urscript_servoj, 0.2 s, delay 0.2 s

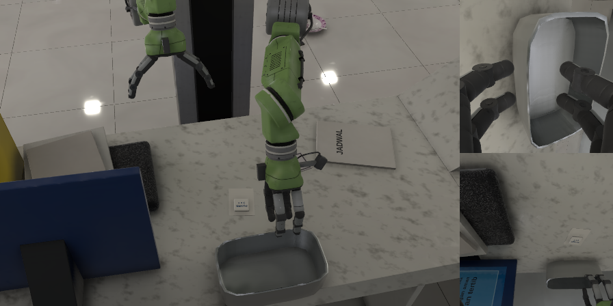R joints -7 -52 77 110 111 155 29, 379 -171 953, 34 1 -94, 0 100 1, 126, tips 18 -93 133, 18 93 134, -18 93 134, -18 -93 134. L joints -18 37 41 18 147 86 -7, 738 12 869, 42 -1 -91, 91 -2 42, 43, tips 18 30 147, 18 -30 146, -18 -30 146, -18 30 146. Torso joints 651. Camera 1248 -201 1663, -67 13 -73, 19 98 0
servoj([-0.1236, -0.9046, 1.3491, 1.9245, 1.9415, 2.7111, 0.5101]) # right
rq_move(0) # right
set_thumb([0.018, -0.093, 0.133]) # right
set_index([0.018, 0.093, 0.134]) # right
set_middle([-0.018, 0.093, 0.134]) # right
set_ring([-0.018, -0.093, 0.134]) # right
servoj([-0.3217, 0.6393, 0.7198, 0.3197, 2.5712, 1.4970, -0.1250]) # left
rq_move(167) # left
set_thumb([0.018, 0.030, 0.147]) # left
set_index([0.018, -0.030, 0.146]) # left
set_middle([-0.018, -0.030, 0.146]) # left
set_ring([-0.018, 0.030, 0.146]) # left
set_torso([0.651])

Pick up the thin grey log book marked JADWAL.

servoj([-0.1232, -0.9038, 1.3490, 1.9236, 1.9419, 2.7110, 0.5099]) # right
set_index([0.018, 0.093, 0.135]) # right
set_middle([-0.018, 0.093, 0.135]) # right
set_ring([-0.018, -0.093, 0.135]) # right
servoj([-0.3125, 0.6729, 0.6276, 0.3157, 2.6159, 1.4139, -0.1274]) # left
rq_move(186) # left
set_thumb([0.018, 0.025, 0.147]) # left
set_index([0.018, -0.025, 0.146]) # left
set_middle([-0.018, -0.025, 0.146]) # left
set_ring([-0.018, 0.025, 0.146]) # left
